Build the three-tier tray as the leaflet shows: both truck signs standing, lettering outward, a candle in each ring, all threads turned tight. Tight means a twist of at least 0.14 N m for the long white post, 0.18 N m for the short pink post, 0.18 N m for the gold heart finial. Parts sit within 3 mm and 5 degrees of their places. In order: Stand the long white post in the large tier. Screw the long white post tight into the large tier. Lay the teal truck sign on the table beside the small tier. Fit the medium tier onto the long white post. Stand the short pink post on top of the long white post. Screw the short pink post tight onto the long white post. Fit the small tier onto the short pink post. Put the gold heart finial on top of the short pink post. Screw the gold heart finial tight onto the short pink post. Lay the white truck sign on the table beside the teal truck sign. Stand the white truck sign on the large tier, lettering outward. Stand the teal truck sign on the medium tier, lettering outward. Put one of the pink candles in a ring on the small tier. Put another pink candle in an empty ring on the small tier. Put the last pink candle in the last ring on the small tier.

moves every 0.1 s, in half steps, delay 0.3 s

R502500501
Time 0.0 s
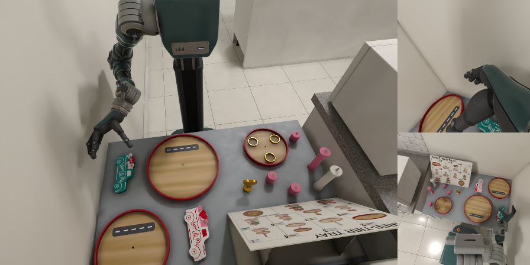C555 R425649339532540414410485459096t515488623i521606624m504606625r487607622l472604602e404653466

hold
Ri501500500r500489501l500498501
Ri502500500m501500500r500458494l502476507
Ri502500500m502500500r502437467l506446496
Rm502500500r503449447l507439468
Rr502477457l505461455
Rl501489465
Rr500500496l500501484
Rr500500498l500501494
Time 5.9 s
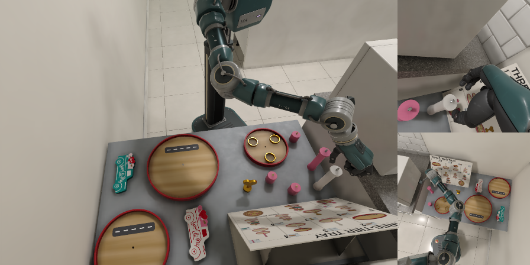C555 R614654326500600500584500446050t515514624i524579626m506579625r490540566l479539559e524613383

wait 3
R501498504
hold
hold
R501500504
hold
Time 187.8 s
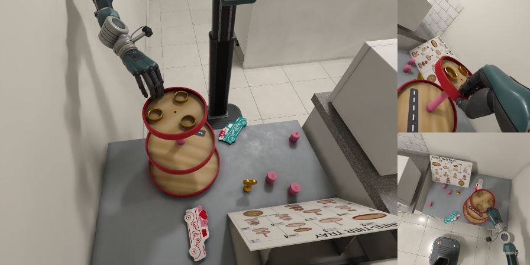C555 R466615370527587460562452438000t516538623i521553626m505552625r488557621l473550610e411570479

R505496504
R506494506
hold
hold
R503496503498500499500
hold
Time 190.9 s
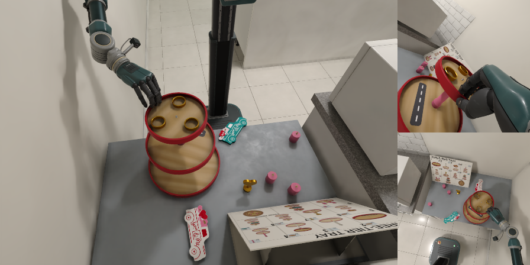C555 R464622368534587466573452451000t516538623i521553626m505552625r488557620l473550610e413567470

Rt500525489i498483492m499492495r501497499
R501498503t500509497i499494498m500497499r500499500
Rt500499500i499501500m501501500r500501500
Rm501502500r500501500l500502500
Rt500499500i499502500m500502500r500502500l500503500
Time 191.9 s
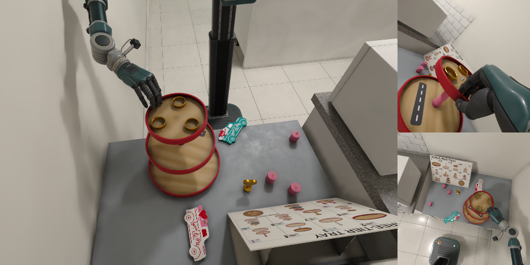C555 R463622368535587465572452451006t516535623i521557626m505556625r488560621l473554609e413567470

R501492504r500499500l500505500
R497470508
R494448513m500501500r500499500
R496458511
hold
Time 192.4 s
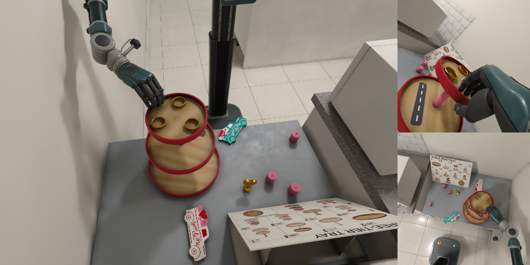C555 R463621368535587465572452451023t515528624i521566625m504565625r488566621l473566610e412567471

R501498503
hold
hold
Rt500496501i500505502m500502501r500499500
Rt500484502i501519503m500512502r500488493l501495498
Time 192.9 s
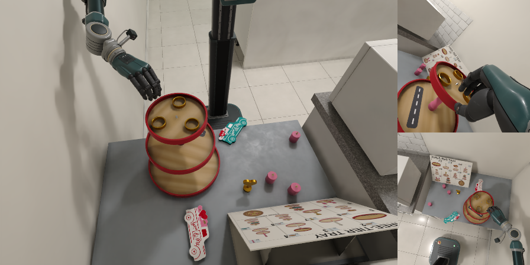C555 R462615369535587465572452451023t515528624i521566625m504566625r488566622l473567610e412568474

Rt500470501i501528502m501527502r501477476l505480487
Rt500466498i502532497m502530501r502475455l507472470
Rt501475497i501522496m502528498r501488456l504480459
R503498503i501511497l501493465
Rr500501492l500499483
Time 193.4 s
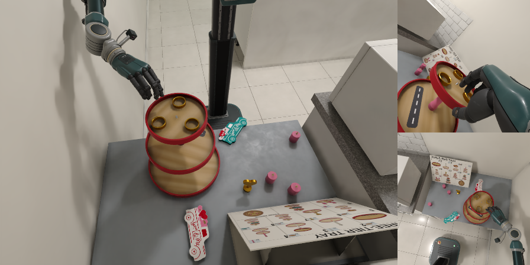C555 R462615369535587465572452451066t515506627i523590628m505584628r489547605l476553602e412568474

Rr500500498l501500496
R503494503t499502501i500497501m500498500r500500497l500500497
R505474504502502501500t499508501i500492501m500492499
R511450506504504501500t500511501i500488501m500489500
R526428505508506503500t500513501i500489500m500489500
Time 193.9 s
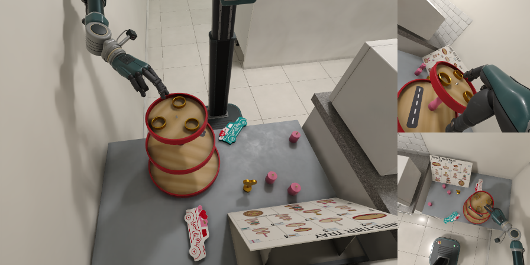C555 R462615369535587465572452451096t515488623i524605625m506606626r490540568l479539562e412568474

R545418499511508504500i500490499m500488500l501500500
R571428484516514508500i500489500m500488500
R595450471518518508500t500503498i500488500m500488500
R608476463519522507500t500507499i500488500m500488500
R611498460519524507500t500510500i500488500m500488500
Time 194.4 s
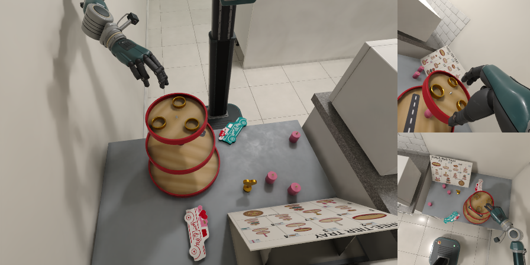C555 R468600369531590469571457444070t515504626i524588625m506589625r490540566l479539560e412565472

R609520460517524506500t500511500i500488500m500488500
R606532458515526505500t500511500i500495500m500495500
R599544458513526505500t500510500i500496500m500495500
R595552457513528505500t500503500i500499500m500499500
R591560458511528504500t500503499i500495499m500495499r500500499l500500499
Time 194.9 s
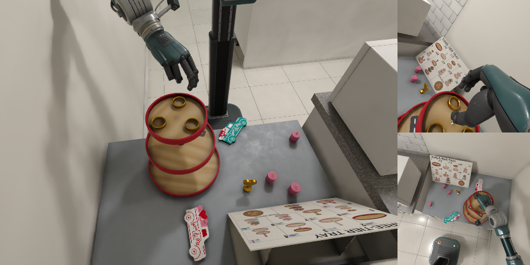C555 R495599359520596480561472425040t515515625i524570626m506571626r490540566l479539560e423553448

R588566459511528506500t500502500i500499500m500499500r501500500l500499500
R582570459509528505500t500505500l500499500
R578574457507528505500t500501500i500501500m500501500l501500500e592520424
R573582460506528502500t500507499i500497499m500497499r500500499l500501499e594532431
R569586460505528504500t500502500i500501500m500500499r499500500l500501500e598538439
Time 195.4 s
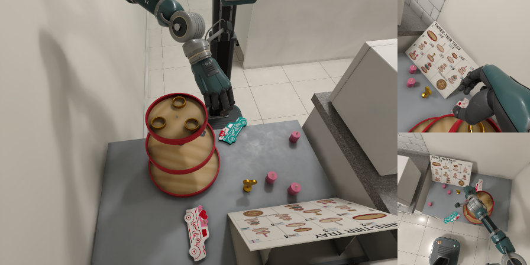C555 R518614347511599488542485411029t515522624i524566625m506567625r490540566l479539559e444550425

R560590462505528504500i500501500m500501500
R555594464503526503500
R546598465503526503500
R539602467501524503500
R532604469501522503500e591574483
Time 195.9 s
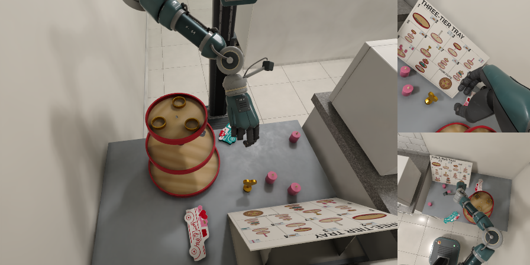C555 R536636336505600492520491402026t515527624i524567625m506567625r490540566l479539559e469560409

R522602472501518503500e585574492
R512590477499514502500e572566500
R503578484499510502500e555564506
R498558489499508502500
R498542493
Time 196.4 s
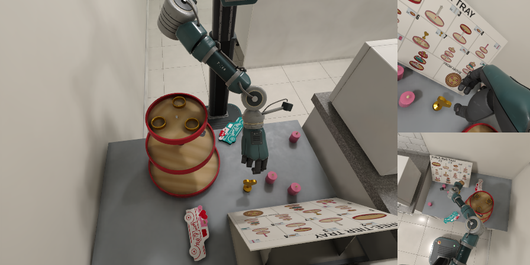C555 R545664327501600494500494400026t515526624i524567625m506568625r490540566l479539560e490579406

R499520497497502501500
hold
hold
hold
hold
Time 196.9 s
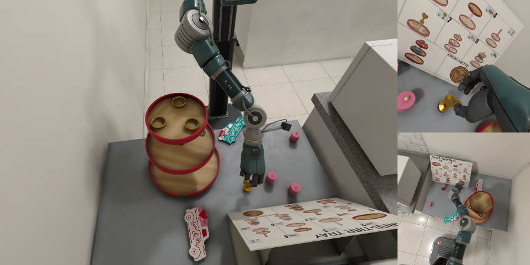C555 R544674325500600493497493400026t515526624i524567625m506568625r490540566l479539560e496587407

hold
R499500502
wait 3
R497516501500498500500
R494534500
R494544500500498500500
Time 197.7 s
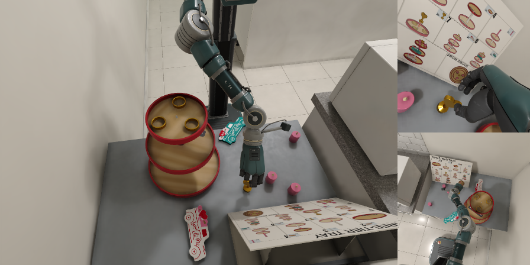C555 R544674325500600493497493400026t515526624i524567625m506568625r490540566l479539560e496587407

R498540499
R502532501
R501524503
R501512503
hold
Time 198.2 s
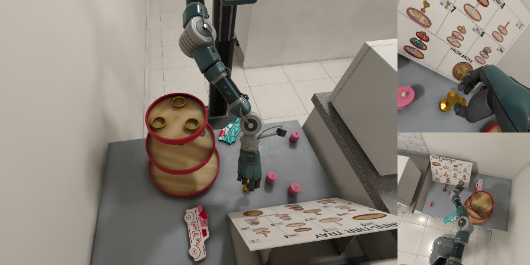C555 R543684324500600493498493400026t515526624i524567625m506568625r490540566l479539560e500595410

hold
hold
Rt500505500i500496500m500496500
hold
Rt500505500m500495500
Rt500504500i500496500m500495500
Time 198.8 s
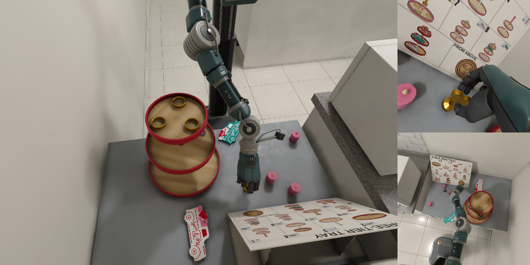C555 R543686324500600493498493400026t515527624i524567625m506568625r490540566l479539560e502596410

Rt500504500m500495500
Rt500504500i500496500m500495500
Rt500504500i500496500m500495500
Rt500505500i500496500m500495500
Rt499500500i500496500m500500499
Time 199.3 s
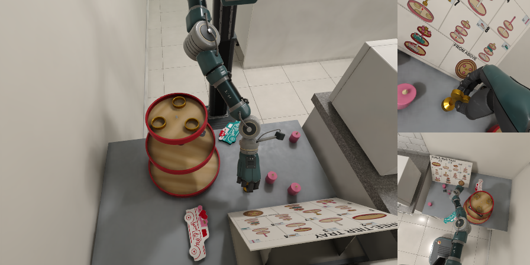C555 R543686324500600493498493400011t515534624i524560625m506559625r490540566l479539560e502596410

Rt500503499i499500500m500499499
Rt500509497i499498499m500496498r500500499l500500499
Rt502516495i499495498m499493498r500500497l500500497
Rt502519493i499492497m499491496l501500497
Rt502517494r500500497
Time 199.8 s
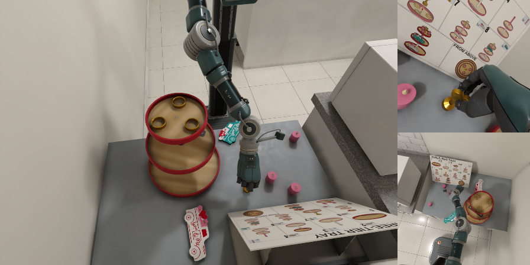C555 R543686323500600493498493400008t515535625i523558625m506557625r490540566l479539559e502596410

R501490504t501517494r500500497l501501498
R501480504l501501498
R501466503r500500497l500500498
R503460503r500501497l500500498e486468491
R502464505
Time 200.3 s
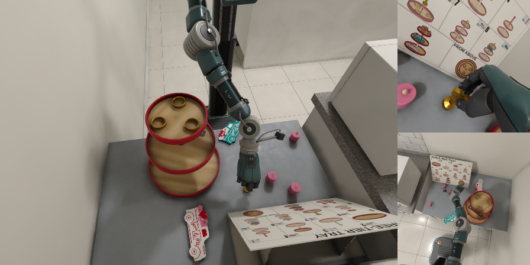C555 R543685324500600493498493400005t515537624i523557625m506556625r490540562l479540556e500595410

R501480504r500501497l500501498
hold
hold
Rr500501499l500501499
R499486504500498500500
